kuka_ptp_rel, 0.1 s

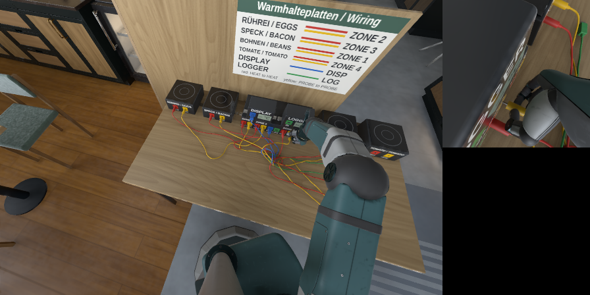R joints -56 62 71 32 101, 417 586 827, -31 59 -74, 66 -42 -62, 1, tips 17 35 106, 19 57 108, 6 45 63. Torso joints 646. Base. Head 75 62. Camera -44 235 1579, 12 45 -88, 97 -26 0

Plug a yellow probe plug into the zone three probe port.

PTP_REL {A1 -0.01, A2 0.39, A3 -0.90, A4 0.78, A5 0.23}
GRIP(0.5)
